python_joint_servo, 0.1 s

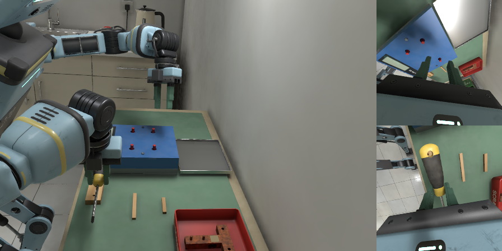R joints 108 73 -70 131 -80 88 -32, 385 -275 923, 0 23 -97, 100 -1 0, 26. L joints 124 25 -81 84 -75 82 -76, 561 42 989, -1 -39 -92, 69 -67 27, 41. Torso joints 361. Base. Camera 468 -926 1393, 17 88 -43, 99 -14 9
right.servo_j([1.889, 1.275, -1.214, 2.285, -1.398, 1.533, -0.551])
right.gripper.move(0.026)
left.servo_j([2.172, 0.441, -1.410, 1.473, -1.317, 1.426, -1.331])
left.gripper.move(0.041)
torso.move(0.361)
base.move(0.000, 0.000, 0.000)

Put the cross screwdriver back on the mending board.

right.servo_j([1.862, 1.345, -1.232, 2.308, -1.484, 1.605, -0.602])
right.gripper.move(0.000)
left.servo_j([2.166, 0.345, -1.457, 1.246, -1.390, 1.514, -1.732])
left.gripper.move(0.038)
